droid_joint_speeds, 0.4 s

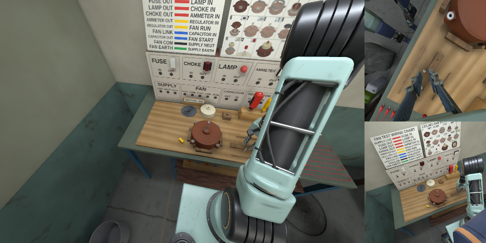R joints 1 32 -27 123 28 32 -5, 394 -163 93, 0 1 -100, 70 72 1, 23. Torso joints 451. Base. Camera -5 148 722, 61 12 -78, 19 -98 0

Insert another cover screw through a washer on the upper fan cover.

[0.03, 0.04, 0.02, -0.02, 0.02, -0.02, -0.03, 0.84, 0.000, 0.000, 0.000, 0.000]
